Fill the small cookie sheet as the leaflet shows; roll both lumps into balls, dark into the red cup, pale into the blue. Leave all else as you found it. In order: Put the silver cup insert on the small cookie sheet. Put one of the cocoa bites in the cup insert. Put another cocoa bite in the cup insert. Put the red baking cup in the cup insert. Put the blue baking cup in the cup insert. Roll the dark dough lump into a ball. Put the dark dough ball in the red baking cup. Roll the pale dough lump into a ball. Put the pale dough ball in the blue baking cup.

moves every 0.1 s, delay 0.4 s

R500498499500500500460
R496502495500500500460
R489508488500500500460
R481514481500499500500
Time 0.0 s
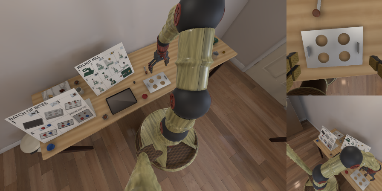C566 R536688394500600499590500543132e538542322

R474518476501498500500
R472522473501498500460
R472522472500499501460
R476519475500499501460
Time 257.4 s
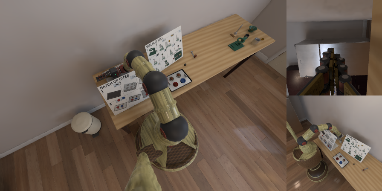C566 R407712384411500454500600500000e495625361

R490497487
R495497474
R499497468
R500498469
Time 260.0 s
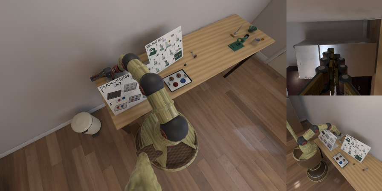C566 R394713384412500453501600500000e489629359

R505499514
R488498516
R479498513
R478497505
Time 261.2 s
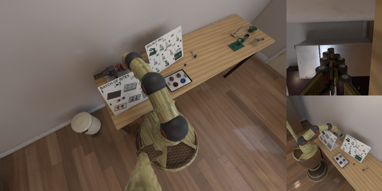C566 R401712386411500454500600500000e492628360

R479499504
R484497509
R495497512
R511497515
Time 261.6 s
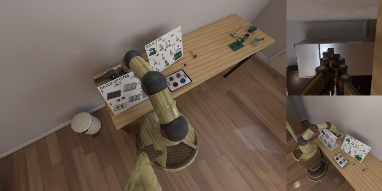C566 R402712377411500454500600500000e491623358

R523498515
R528498516
R525497517
R512498516
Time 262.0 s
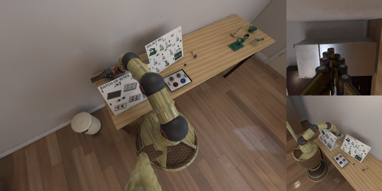C566 R396712381412500453500600500000e489627358

R497498514
R482498508
R475498501
R479498493
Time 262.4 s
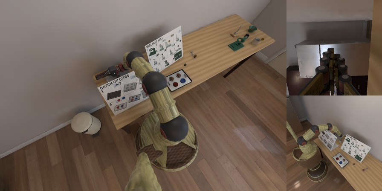C566 R404712387411500454500600500000e495628362

R489498487
R506498483
R519497482
R519496486
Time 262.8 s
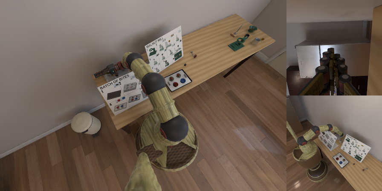C566 R399712392412500453500600500000e492632362

R512496491
R502496498
R496495503
R496493503
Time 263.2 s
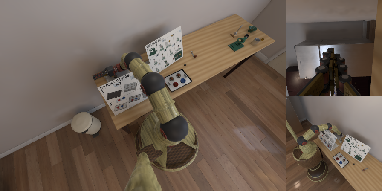C566 R400712386411500454500600500000e492628360

R500492501
R502488499
R502485499
R501488499
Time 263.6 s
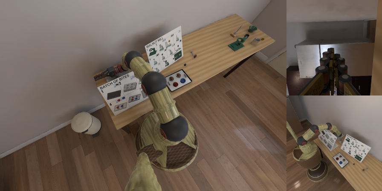C566 R401711384411500454500600500000e492626360

hold
hold
hold
R502498500
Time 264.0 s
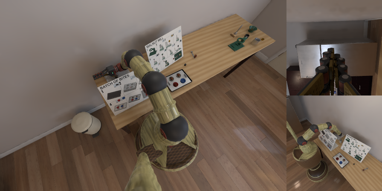C566 R401707385411500454500600500000e492623360

hold
R502497500
R502497500
hold
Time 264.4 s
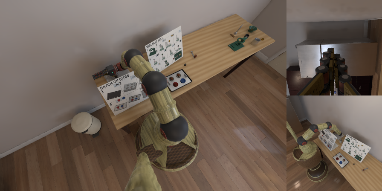C566 R401707385412500453500600500000e492622359

hold
hold
R504493500502500497540
R508488502504500494540
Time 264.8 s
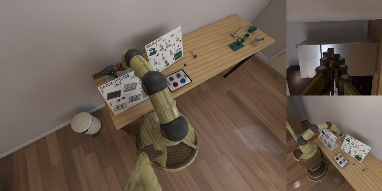C566 R401706385412500453500600500000e492622360

R511490505506500490540
R513498505508500485540
R514501506509500483540
R514502507509500483540
R514504507509500483540
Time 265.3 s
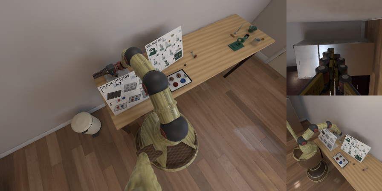C566 R403704385412505454504600503000e494617359

R513503507509500482537
R514502506510500482500
R514502506510499483500
R514503506509499483500
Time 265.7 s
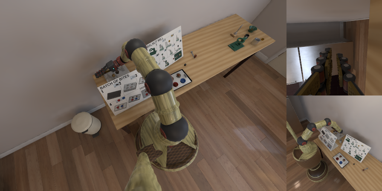C566 R408705388415530456527595514014e496603357

R514503507509500482500
R514502506510500482500
R514502505510500482500
R514502506509500482500
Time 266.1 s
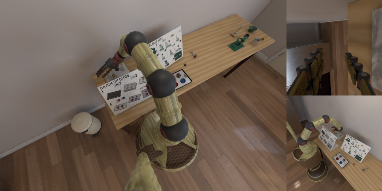C566 R413707391426556462549583526049e497591353

R514502507509500483500
R514503507509500483500
R514503505509500482500
R514502506510500482500
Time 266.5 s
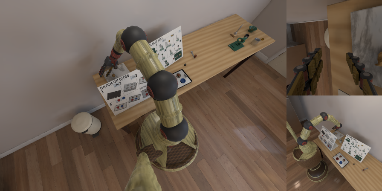C566 R419709394444577471569563536050e496582347

R514502506510500482500
R515502506509500483500
R514502506509500483500
R512502505508500485500
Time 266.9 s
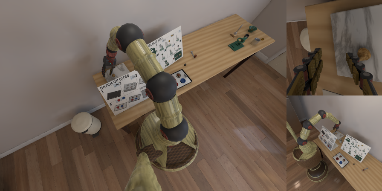C566 R425711397465592482581539543050e492577343

R509501503506500489500
R507500501503500494500
hold
hold
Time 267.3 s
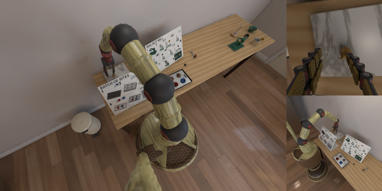C566 R431713401489599495588512546050e487575339

hold
hold
hold
R501499498
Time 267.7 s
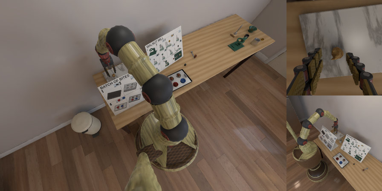C566 R433713402499600500588500547050e485575338

R500499498
hold
hold
hold
R502498499500514500500
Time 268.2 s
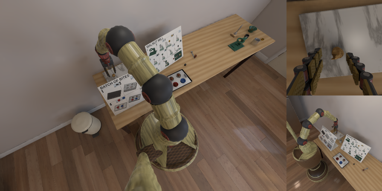C566 R433714401500600500588500547050e484576338

R502498499500529500500
R501498499500540500500
R501499500500547500500
R501499500500552500500
R502498500500555500500
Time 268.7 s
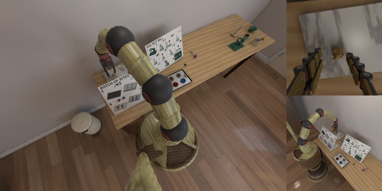C566 R433714401500600500592500540050e484576338

R501497499500555501500
R501498499500555501500
R502498499500555501500
R502498500500554500500
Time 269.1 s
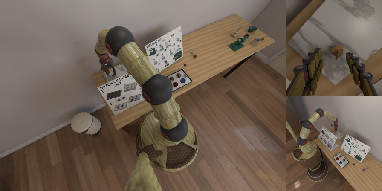C566 R433714401501600500597500474050e484576338

R501498500500551500500
R501498499500547501500
R501498499500538501500
R501497500500527500500
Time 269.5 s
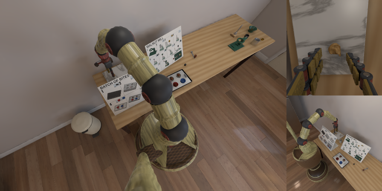C566 R433714401500600500547500411050e484576338

R501498500500514500500
hold
hold
hold
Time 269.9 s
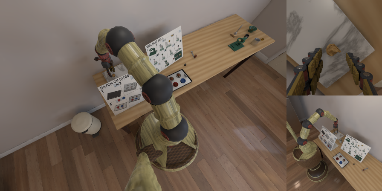C566 R433714401500600500480500402050e484576338

hold
hold
hold
hold
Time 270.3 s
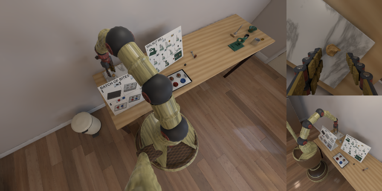C566 R433714401500600500468500405050e484576338

R504506499500500500496
R507514498
R507517498
R504514499
R502513499
R502510499
R501505499
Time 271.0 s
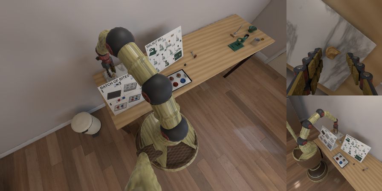C566 R433716401500600500468500405050e484578339

hold
hold
R502498500500500500491
R502498500
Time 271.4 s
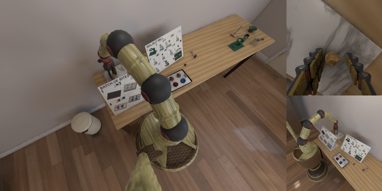C566 R434723401500600500468500405047e483581340

hold
hold
hold
hold
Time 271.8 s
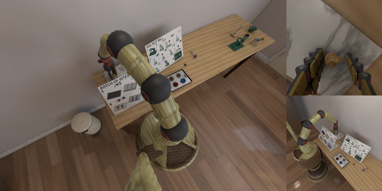C566 R435724401501600500468500405046e483582340

R501498500501500501496
hold
R502498500500500500495
R502498501
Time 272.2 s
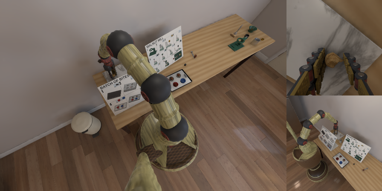C566 R435724401501600500468500405037e483582340

R501498502500500500497
hold
R502499501500500500497
hold
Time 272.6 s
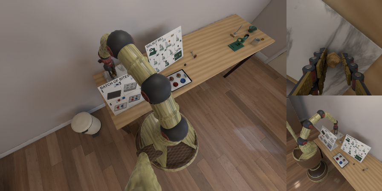C566 R435724401500600500468500405029e483581340

R502498500
R501495499
R501492499
R501487499
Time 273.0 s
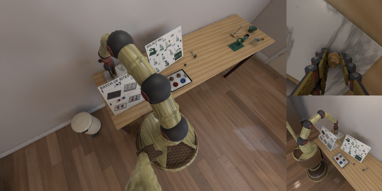C566 R435724402500600500468500405024e483582341

R501483499
R501481499
R502482499
R501488500
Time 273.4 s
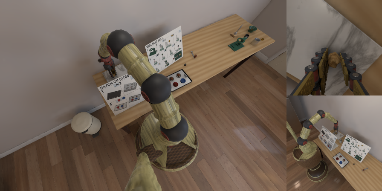C566 R435722402500600500468500405024e483581340

R501495500
hold
hold
R506488500500498500500
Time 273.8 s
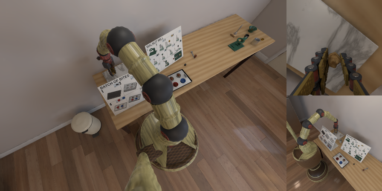C566 R435715402500600500468500405024e485577338

R513479500500495500500
R524478502500489501500
R533485502500484500500
R537489504500482500500
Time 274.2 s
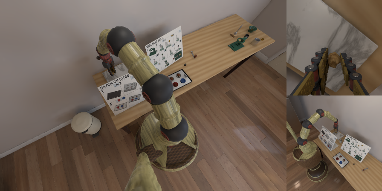C566 R435715402501600500468500405024e485577338

R537490504500481500500
R537489503500481499500
R538489503500481499500
R538489503500481499500
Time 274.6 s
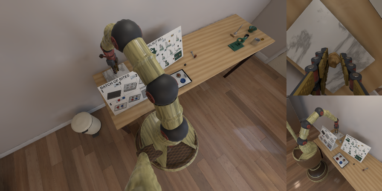C566 R445708403500600500486500401024e491570337

R538490503500481499500
R538490503500481499500
R538490504499481500500
R537490504499482500500
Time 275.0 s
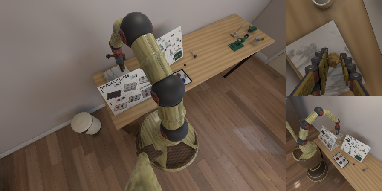C566 R461704405500600501515501401024e500564336

R538490503500482499500
R538490503500481499500
R538489503500481499500
R538491503500481499500
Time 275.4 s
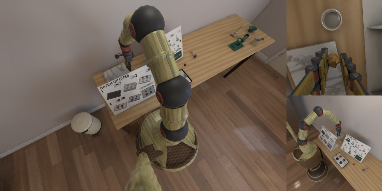C566 R476700406499600500542500409024e508559336

R537491502500481499500
R538493500500481499500
R538494500500481500500
R538495499500482500500
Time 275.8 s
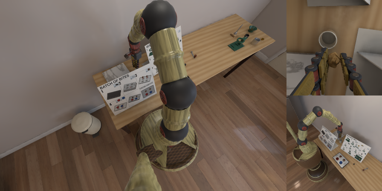C566 R492696408500600500566500424024e516555334

R538497498500482499500
R538498498500481499500
R538499497500481499500
R538500495500481499500
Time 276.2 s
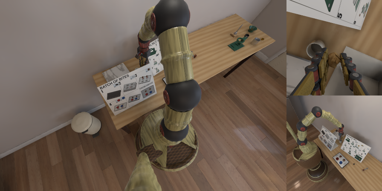C566 R508694408499600500584501446024e525552333

R537501494500481499500
R537503493500481499500
R537505492500482499500
R540507490500486499500
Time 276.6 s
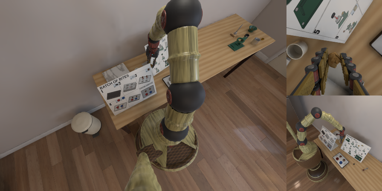C566 R524694407499600500596501471024e532551332

R544508489501490499500
R548509487
R550511486
R551512485
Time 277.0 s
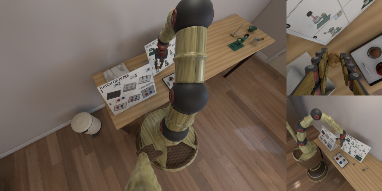C566 R540696404500600500600500498024e539550332

R551512486
R551511486500500499500
R551511486
R551511486
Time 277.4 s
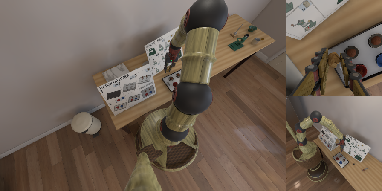C566 R561701399499600501600501505024e549551331

R548511486
R540509488
R531506491
R517502495
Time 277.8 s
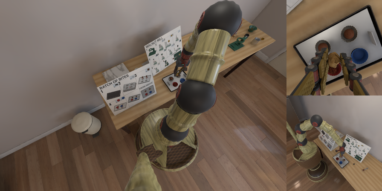C566 R583707393499600501600501505024e560554331

R505500497
hold
hold
hold
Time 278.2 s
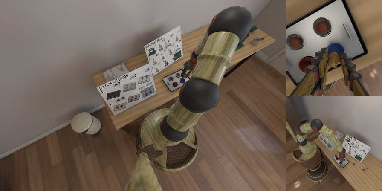C566 R598711389499600501600501505024e570558331

hold
R499499499
R498499499
hold
hold
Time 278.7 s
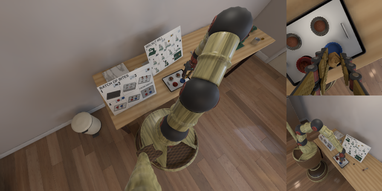C566 R599711389500600500600500505024e571558331

hold
R500508497
R500517497
R499521497
R499517499500500500500
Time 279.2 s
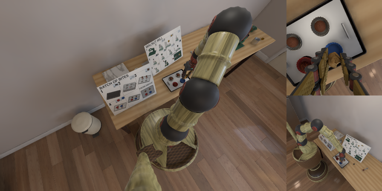C566 R598712389500600500600500505024e570558332

R499513498
R499508499500500500511
R498503498
R496500498
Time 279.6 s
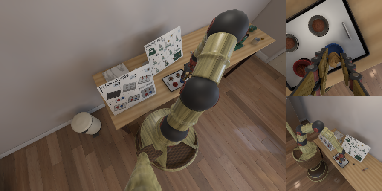C566 R598717389500600500600500505024e572562335

hold
hold
hold
hold
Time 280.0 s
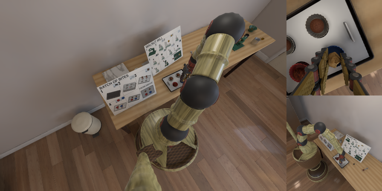C566 R598722388500600500600500505025e573565337

hold
R499499499500500500503
R499499499500500500507e501498505
Re502498505
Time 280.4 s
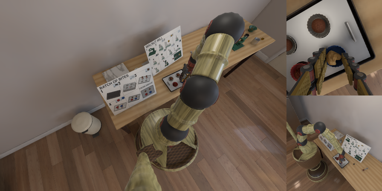C566 R597722389500600500600500505035e572565337

R500499498
hold
hold
hold
hold
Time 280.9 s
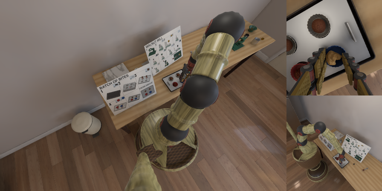C566 R597722389500600500600500504035e573564337

hold
hold
hold
R500486498
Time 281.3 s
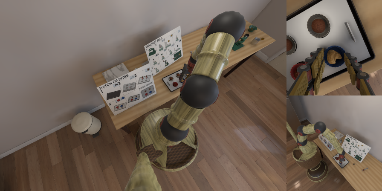C566 R597722388500600500600500505042e573564337

R499472496500500500540
R496460490501500500540
R491456481500500500540
R488456474500500500540
R486459470500500500540
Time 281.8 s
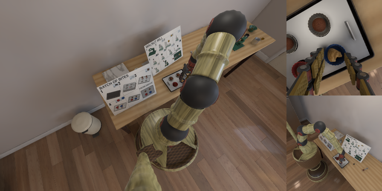C566 R597719387500600500600500505042e572563336

R485462467499500500540
R485465467499500500540
R487471472499500500534
R490478478
